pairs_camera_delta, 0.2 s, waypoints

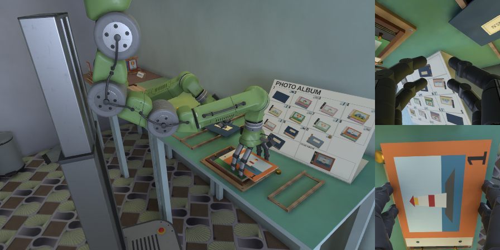R 233 141 912, 5 89 46, -81 30 -50, 120, tips 18 -68 148, 18 68 148, -18 68 147, -18 -68 147. L 180 -19 1116, 72 65 25, 15 -49 86, 29, tips 18 22 147, 18 -23 147, -18 -23 147, -18 23 147. Base. Camera 611, -5 -89 -46

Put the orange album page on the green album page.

R: position x=-9 y=-4 z=+13 grip=-15 thumb thumb_x=+0 thumb_y=+13 thumb_z=+3 index index_x=+0 index_y=-17 index_z=+4 middle middle_x=+0 middle_y=-16 middle_z=+3 ring ring_x=+0 ring_y=+18 ring_z=+4 | L: position x=+0 y=+0 z=+0 grip=+1 thumb thumb_x=+0 thumb_y=+0 thumb_z=+1 index index_x=+0 index_y=-1 index_z=+0 middle middle_x=+0 middle_y=+0 middle_z=+0 ring ring_x=+0 ring_y=+0 ring_z=+0 | base forward=+0 left=+0 turn_left=+0.0
